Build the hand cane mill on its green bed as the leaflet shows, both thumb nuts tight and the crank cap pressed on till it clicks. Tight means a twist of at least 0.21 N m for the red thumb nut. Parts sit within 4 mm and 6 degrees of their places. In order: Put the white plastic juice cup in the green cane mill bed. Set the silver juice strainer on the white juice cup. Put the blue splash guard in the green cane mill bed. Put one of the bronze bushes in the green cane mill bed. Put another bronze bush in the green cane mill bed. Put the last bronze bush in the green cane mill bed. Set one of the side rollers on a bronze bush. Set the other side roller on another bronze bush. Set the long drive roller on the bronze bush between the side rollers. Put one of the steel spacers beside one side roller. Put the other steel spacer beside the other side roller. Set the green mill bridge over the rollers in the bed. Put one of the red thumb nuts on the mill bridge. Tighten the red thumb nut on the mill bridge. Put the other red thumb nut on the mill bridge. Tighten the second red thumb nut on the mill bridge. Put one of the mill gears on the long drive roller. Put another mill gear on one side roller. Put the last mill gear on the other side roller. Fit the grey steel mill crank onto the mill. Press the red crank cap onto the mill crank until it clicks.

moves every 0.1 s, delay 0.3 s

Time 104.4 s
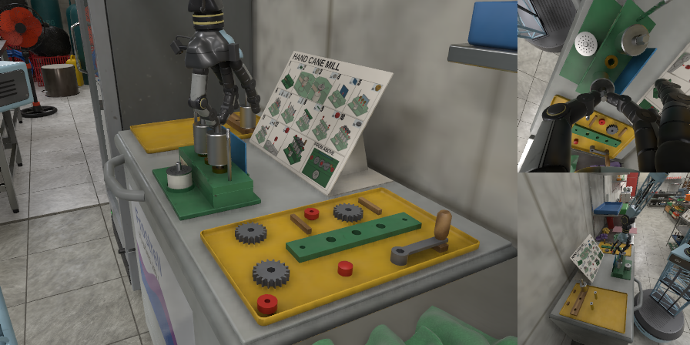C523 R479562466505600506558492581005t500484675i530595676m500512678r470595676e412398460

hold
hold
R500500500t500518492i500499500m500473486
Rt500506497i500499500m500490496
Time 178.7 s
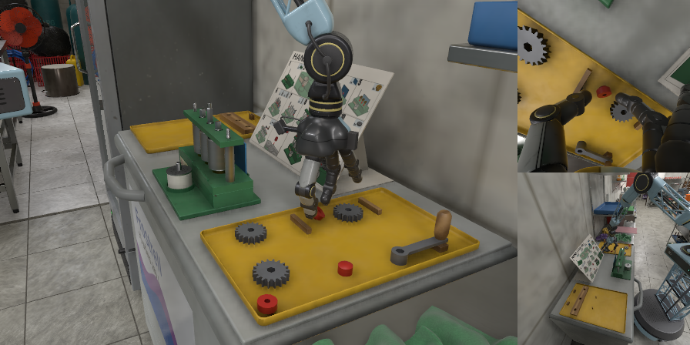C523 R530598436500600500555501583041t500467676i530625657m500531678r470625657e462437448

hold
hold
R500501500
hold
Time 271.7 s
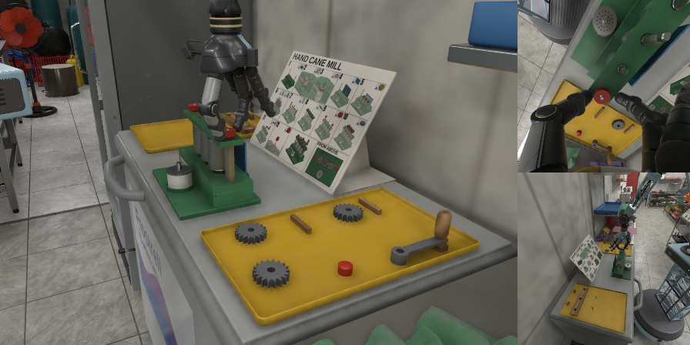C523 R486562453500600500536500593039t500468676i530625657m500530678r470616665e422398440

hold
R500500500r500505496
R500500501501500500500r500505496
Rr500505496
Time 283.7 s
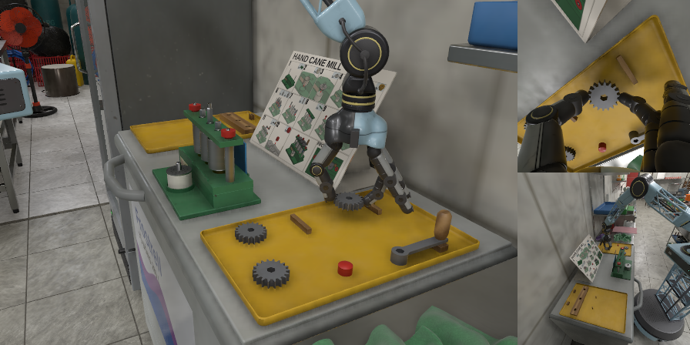C523 R545589439500600500597500476052t500462676i530608670m500537678r470608670e463439450

R455467525499491501500
R453472526499491501500
R453473526500491501500
R452472526500491501500
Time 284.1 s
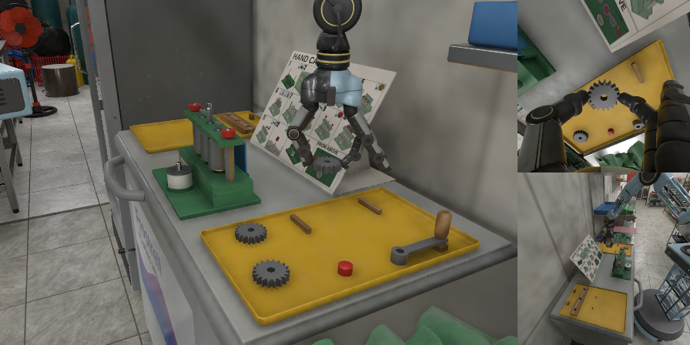C523 R532575447501600500599499485052t500462676i530606672m500537678r470608670e453425452

R453472526500491501500
R453472526500491501500
R452472526500491502500
R452473526500491502500
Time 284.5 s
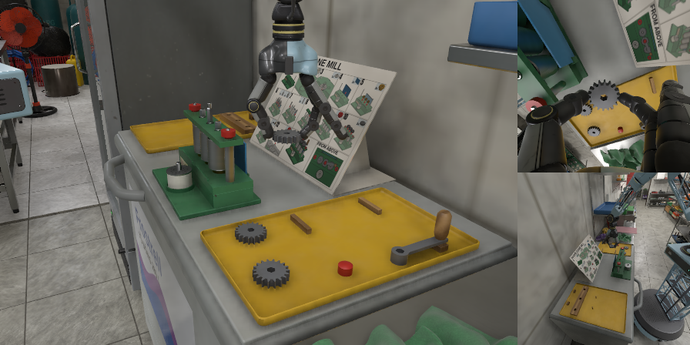C523 R510562459501600500600499500051t500462676i530606672m500537678r470608670e432407456

R453473526500491501500
R454475525500491501500
R456478524500492501500
R465487519500494501500
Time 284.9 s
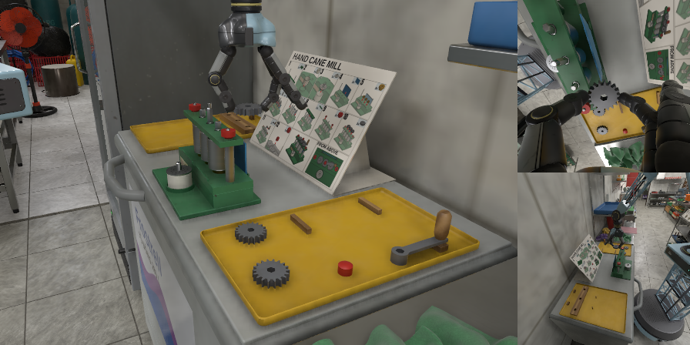C523 R490551470501600500599499513051t500462676i530606672m500537678r470608670e414395457

R475497514500495501500
R487508508
R495514503
R500511501
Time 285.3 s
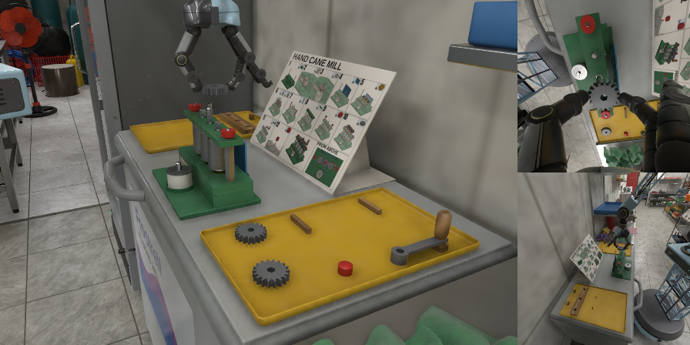C523 R475545478501600500597499523051t500462676i530606672m500537678r470608670e401390456

hold
hold
hold
hold
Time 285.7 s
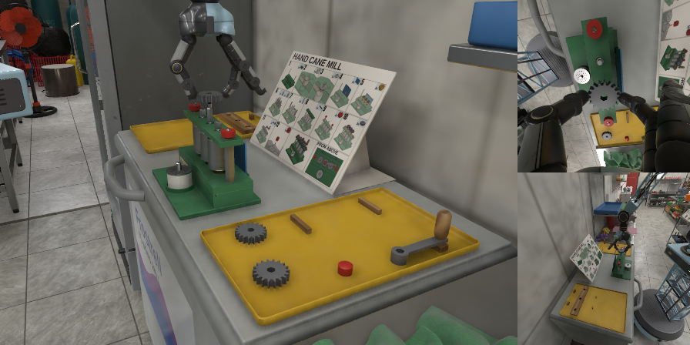C523 R474550479500600500597500524051t500462676i530606672m500537678r470608670e404391458

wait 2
R499501499500499500500
R498503499499498499500
R498507499
R499509500
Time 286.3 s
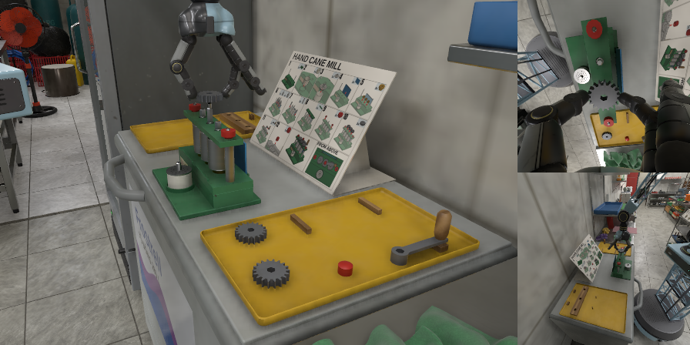C523 R474550479500600500597500524051t500462676i530606672m500537678r470608670e404391458

R500509500
R500506499
R499504499
R500503500
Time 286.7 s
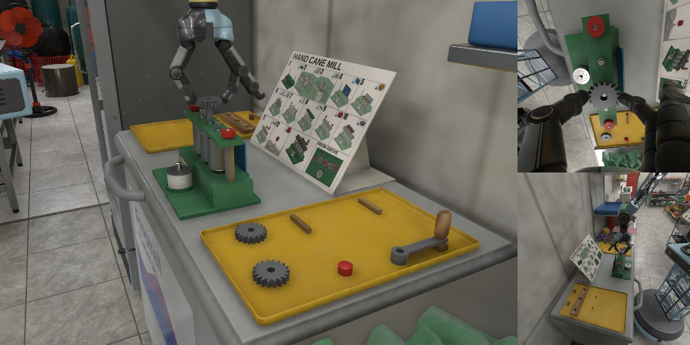C523 R474553479501600499597499525051t500462676i530606672m500537678r470608670e405392459

hold
hold
hold
R499508500
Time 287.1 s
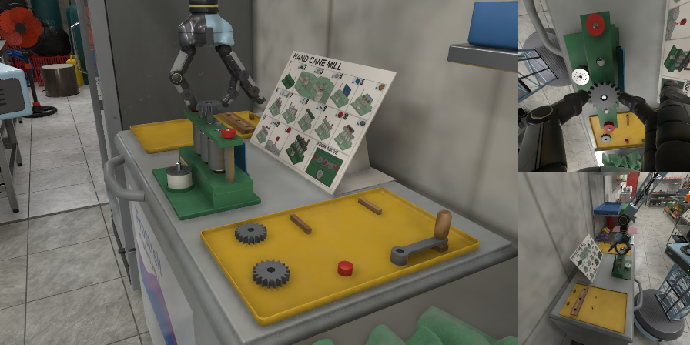C523 R474555479501600499597499525051t500462676i530606672m500536678r470608670e407393459

R500517500
R500519500
R500513500
R499506499
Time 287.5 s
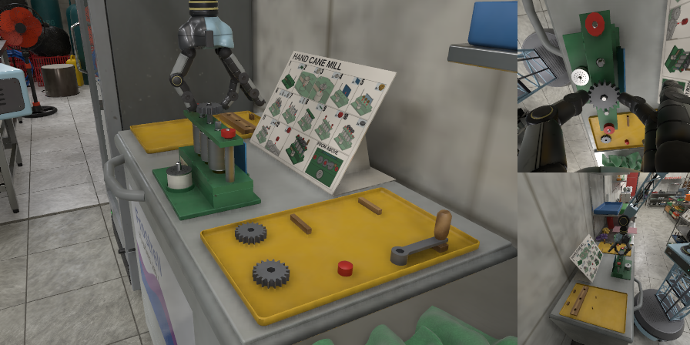C523 R474559479501600499597499525051t500462676i530606672m500537678r470608670e410394461

hold
hold
hold
R500500500t500510498m500484496r500499500
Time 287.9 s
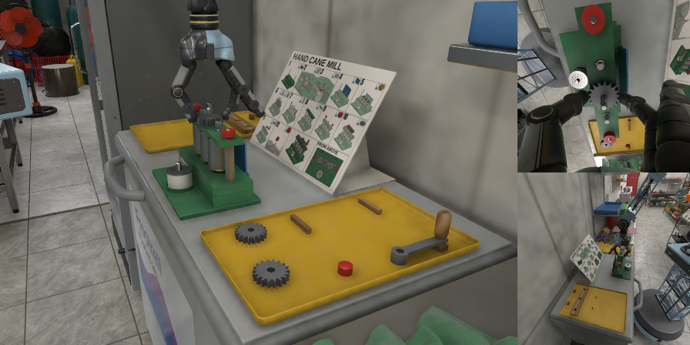C523 R474562479501600499597499525051t500462676i530606672m500536678r470608670e413396462

Rt500503499i500501500m500494499r500499500
Rt500499500m500501500r500501499
hold
Rt500499500i500500501
Ri500498502m500501500r500505497
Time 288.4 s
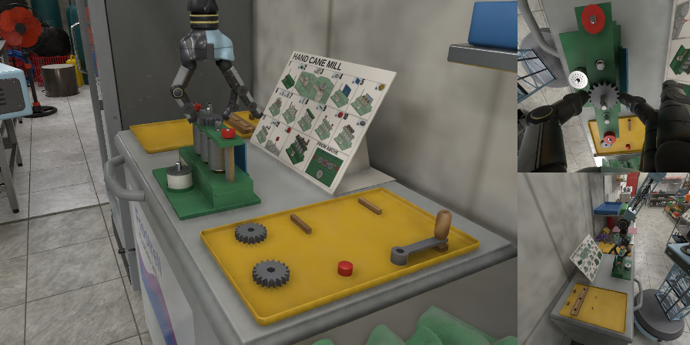C523 R474562479501600499597499525054t500461676i530605672m500538678r470603673e413396462

R500499500t500497500i500499501m500503500
R500496500t500493500i500508495m500506500r500508495
R500490500i500512491r500511492
R501485499t500496500i500509494
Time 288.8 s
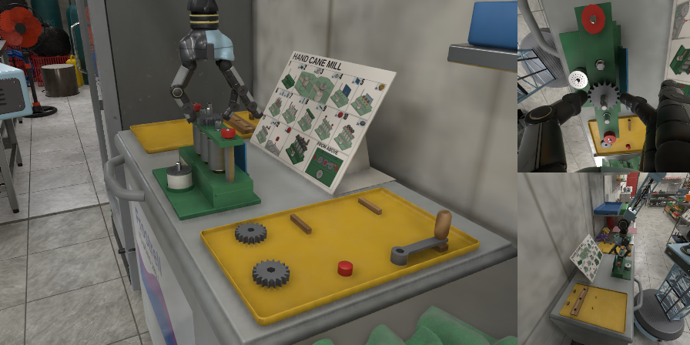C523 R474562479501600499597499525057t500459676i530604673m500540678r470606672e413396462

R504485491500497500500i500513490r500506496
R507489479500494500500r500510492
R513494464500489500500i500506495r500509492
R517497453500485501500i500505496
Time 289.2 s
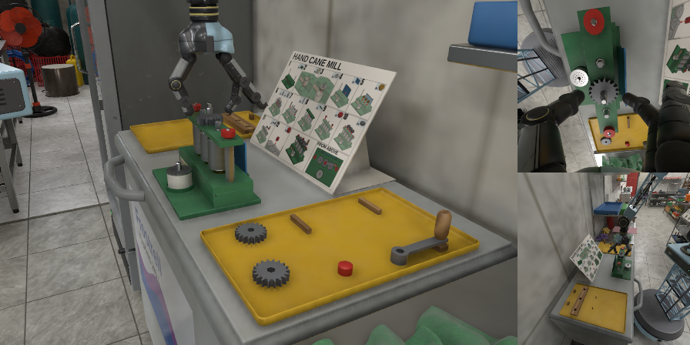C523 R474557478501600499596499527067t500454676i530613667m500544678r470615665e409394460

R519501447500484501500i500505496r500504496
R519504445500483500500i500505496r500503497
R520505444500483500500i500504496
R520505444500483500500
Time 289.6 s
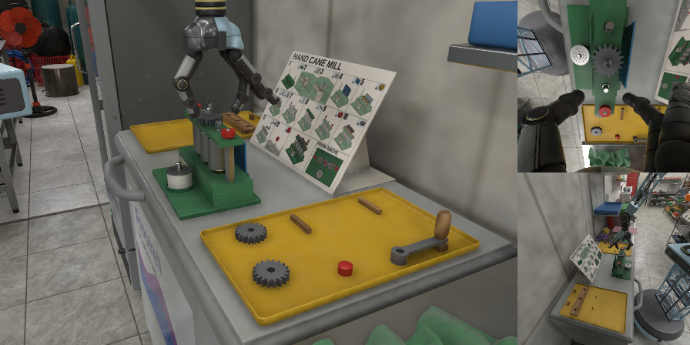C523 R480556459501600500589500545067t500454676i530621661m500544678r470620661e412393450

R520506444500483500500i500503497r500503497
R520506444500483500500
R519507444500483500500r500503497
R520508445500483500500i500504496r500507494
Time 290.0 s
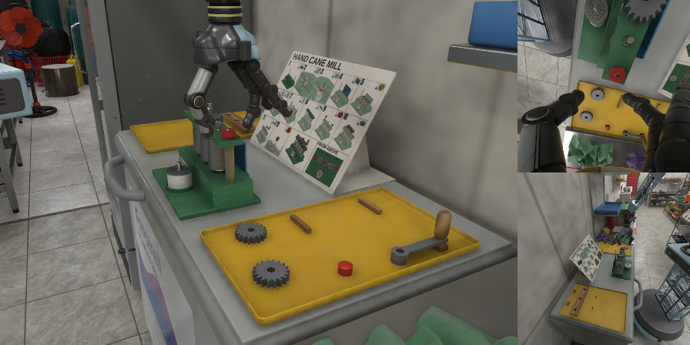C523 R489558436500600500575500566067t500454676i530621660m500544678r470619662e419396437

R519512445500484500500
R519515446500484499500r500507493
R518522448499484499500r500503497
R517529452499486499500r500502498
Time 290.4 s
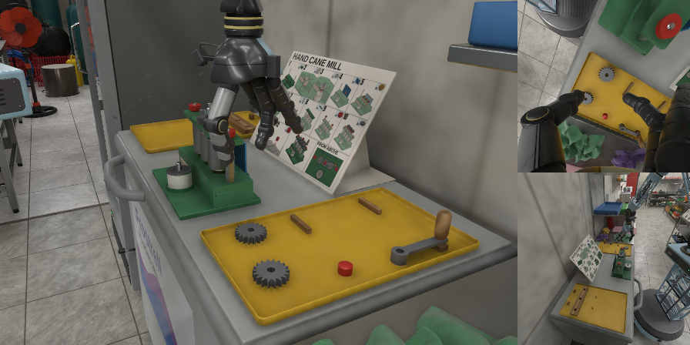C523 R497562412500600501556500583067t500454676i530622659m500544678r470622659e427401422

R514539463500489500500r500503498
R509545474500492500500r500504496
R504540488r500502498
R501529497
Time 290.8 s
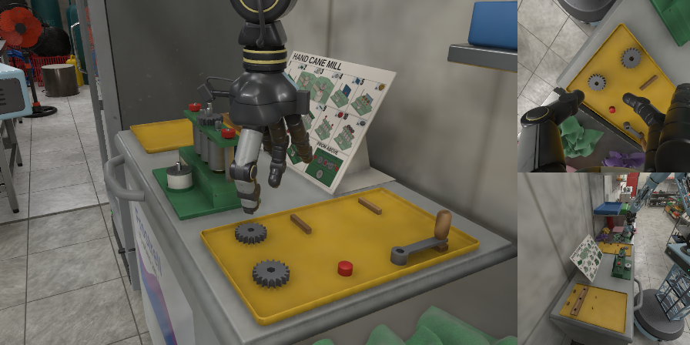C523 R504574392499600500538500593067t500454676i530622659m500544678r470623659e437412407

R499515501
hold
hold
hold
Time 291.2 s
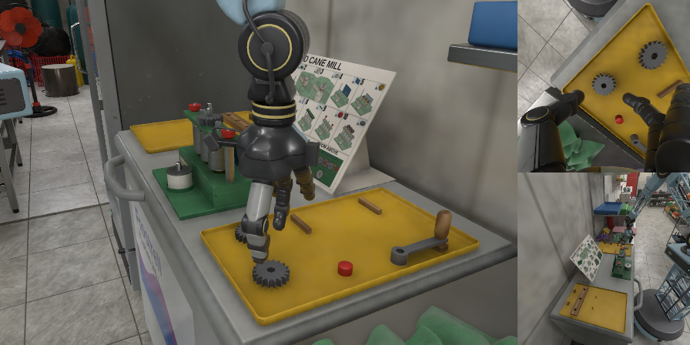C523 R505587389499600500534500594067t500454676i530622659m500544678r470625657e444420403

hold
hold
R502511500t500501500i500503498m500498500
R503522500500499499500t500505500i500501499m500493500r500497503
R503528500t500501500i500502498m500498500r500499500
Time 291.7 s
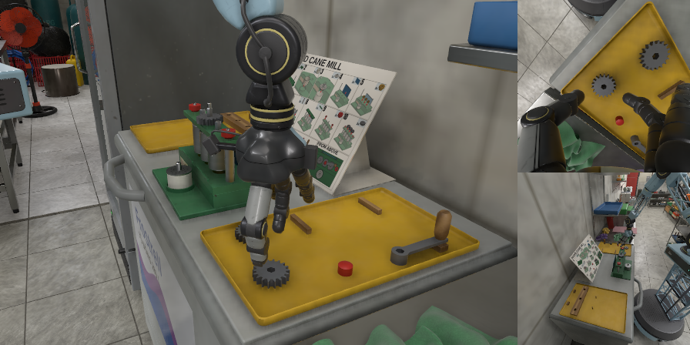C523 R505587389500600500535500594067t500454676i530622659m500544678r470625657e444420403

R501525500m500501500
R499519500r500501499
R499515500r500505496
R500508500r500505496
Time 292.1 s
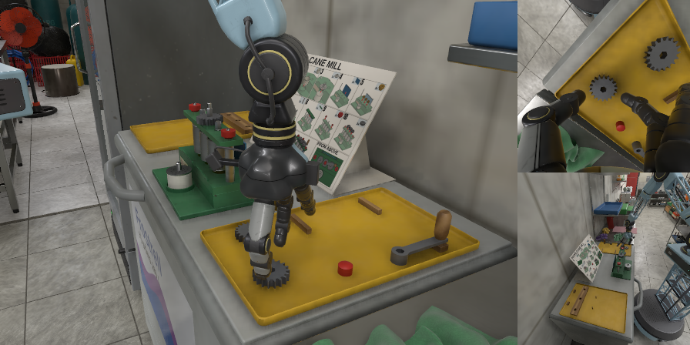C523 R506596389500600500534500594062t500456676i530624658m500541678r470622659e450427401

hold
hold
hold
Rm500500501
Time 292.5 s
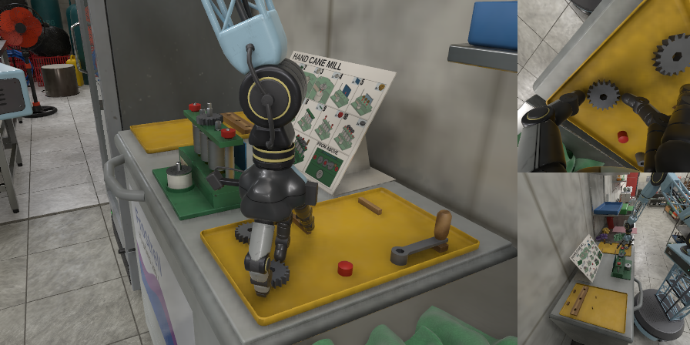C523 R506601389500600500534500594064t500455676i530624657m500543678r470625657e452430401

hold
hold
R500502500
Rm500501500
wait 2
Rt500503500m500497500
R500501500t500507500m500493500
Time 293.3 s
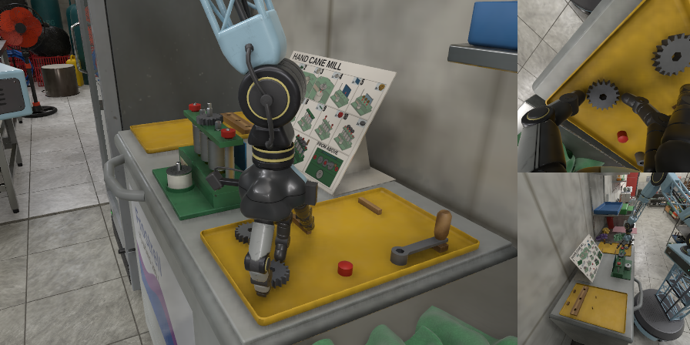C523 R506601389501600500534499594064t500455675i530624657m500543678r470623658e452430400

Rt500510500m500489500
Rt500512500m500488500
Rt500502500i500499500m500497500r500501499
R500501500t500506498i500495505m500489497r500498502
Rt500511497i500493506m500481495r500494505
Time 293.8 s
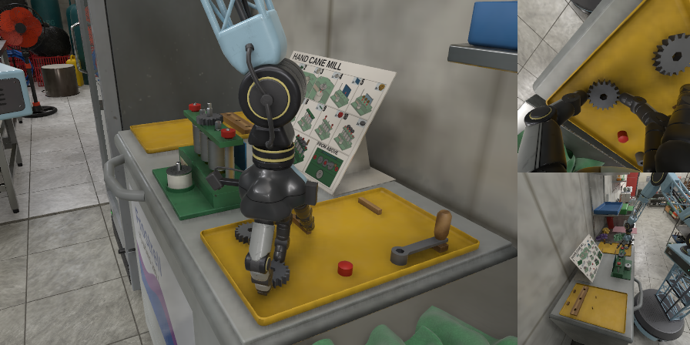C523 R506601389501600500534500594054t500461676i530624657m500538678r470623658e452430401

Rt500512497i500492506m500480495r500491507
Rt500515497i500492506m500479495r500491507
Ri500492506r500494504
R500499500i500492505r500498502
R500491500i500492505
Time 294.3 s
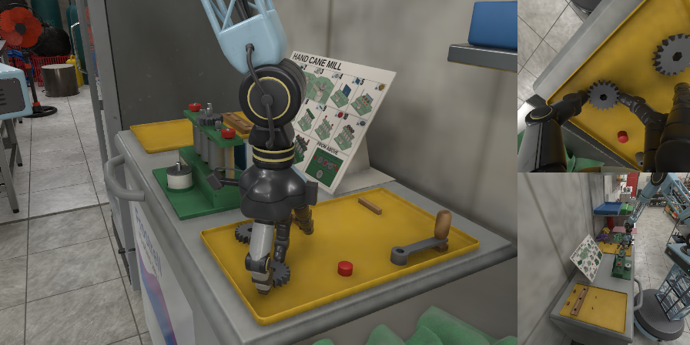C523 R506601389500600500534500594052t500461676i530616664m500536678r470613667e452430401

R500480501i500492505r500501499
R498465503500501500500i500492505m500478494r500499501
R497455508500503500500i500492504r500496502
R493450519500506500500
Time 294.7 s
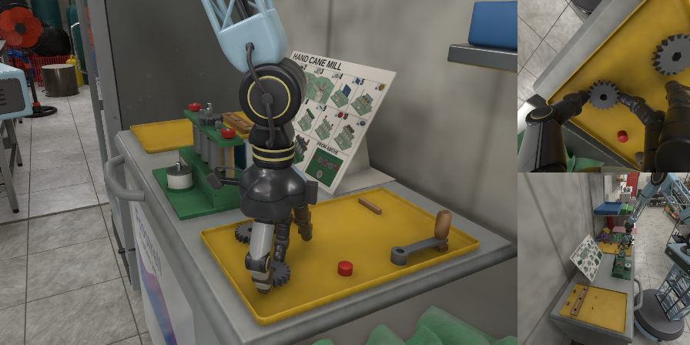C523 R506599389500600500534500594052t500462676i530606670m500536678r470608670e450427401

R489451531500510501500
R485456541500513501500i500497501r500496502
R483462546500515501500
R482468549500516501500r500495502
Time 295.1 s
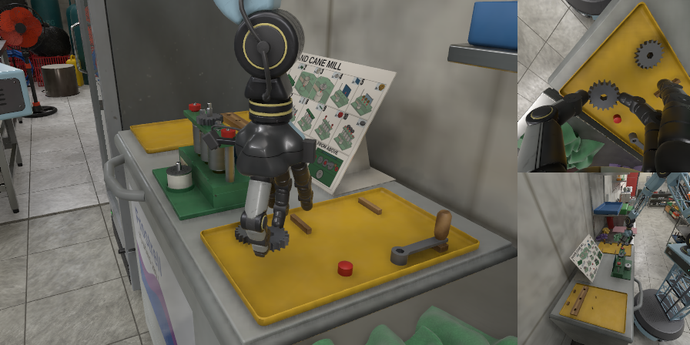C523 R504580394501600500540500592052t500462676i530597675m500536678r470604672e439413410

R481472552500516501500
R480475553500516501500r500496502
R480477553500517500500r500496502
R480478552500517500500
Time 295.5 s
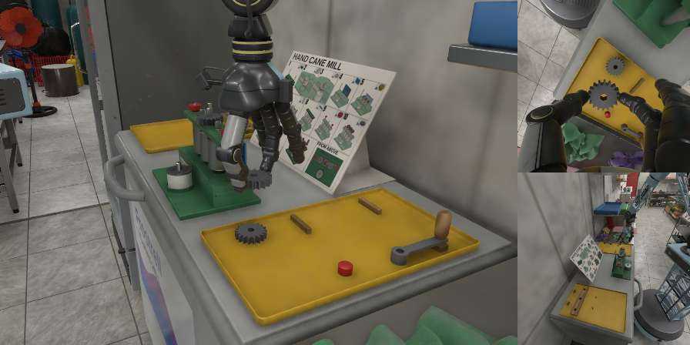C523 R497565413501600500559500581052t500462676i530595676m500536678r470599674e427401426

R480479553500517501500
R480478553500517501500
R480478553500517501500
R480478553501516500500
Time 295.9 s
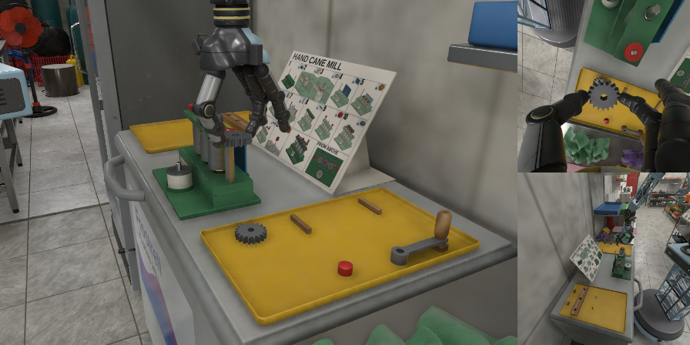C523 R488555436501600499577500564051t500462676i530595676m500536678r470595676e416394439

R480480553501516501500
R480482553500517501500
R481486554500518501500
R480494554500517500500
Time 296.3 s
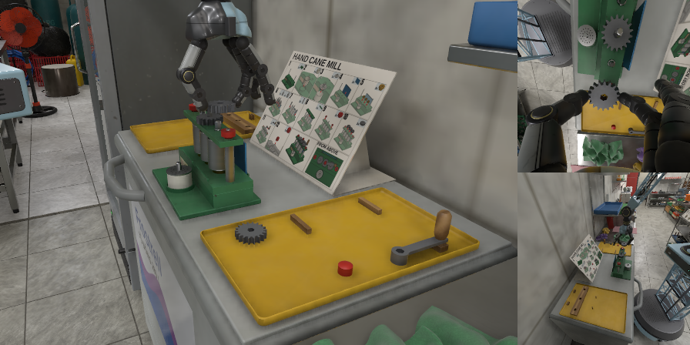C523 R480546459501600500590499543051t500462676i530595676m500536678r470595676e403389448

R481503551500516500500
R485518540501513500500
R490529527501509500500
R496532512
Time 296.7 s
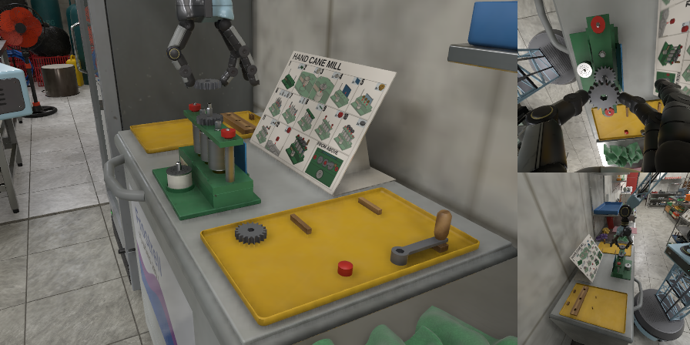C523 R472542481500600499598500519051t500462676i530595676m500536678r470595676e398388457

R499526504
R499515500501500500500
hold
hold
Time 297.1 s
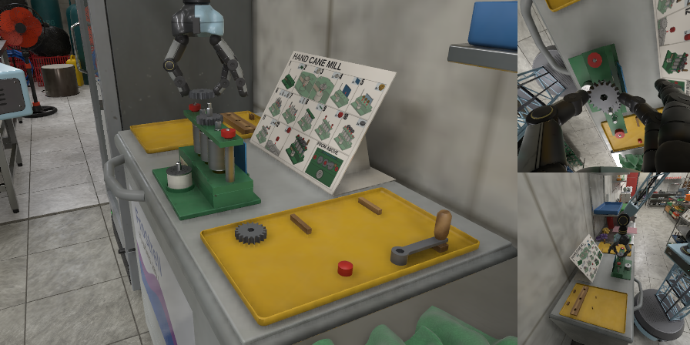C523 R468552491500600499600500508051t500462676i530595676m500536678r470595676e403392463

hold
hold
hold
hold
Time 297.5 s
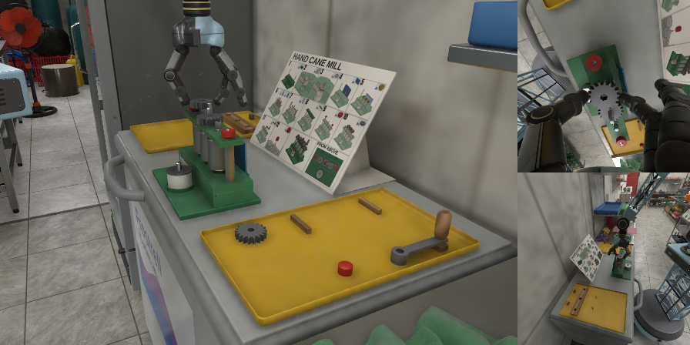C523 R468556492500600500600500507051t500462676i530595676m500536678r470595676e406393465

R500501500
R500502500
R500504500
R500505500
R500505500
R500505500500500499500
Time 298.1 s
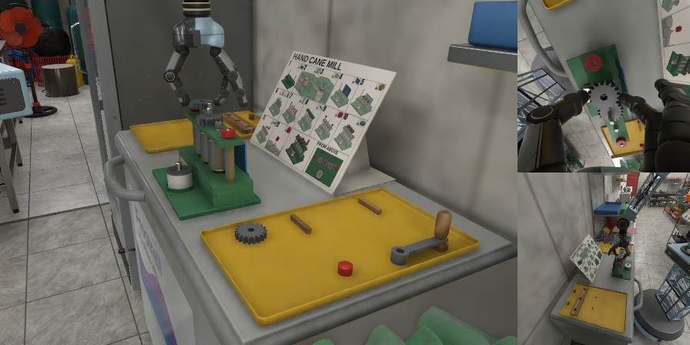C523 R468557492500600500600500508051t500462676i530595676m500536678r470595676e407394465

hold
hold
R500499500
hold
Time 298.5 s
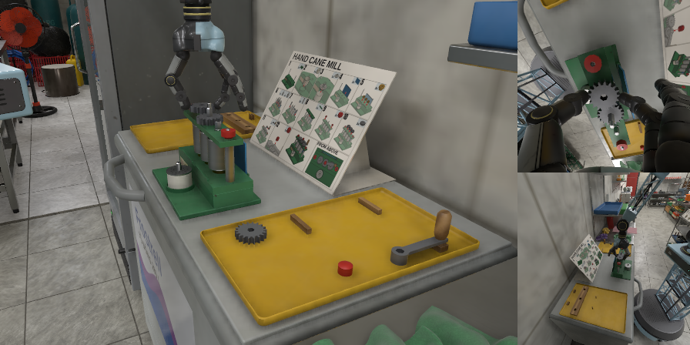C523 R468560492501600500600499508051t500462676i530595676m500536678r470595676e408395466

R500500500
R500504500
R500508500
R500507500
hold
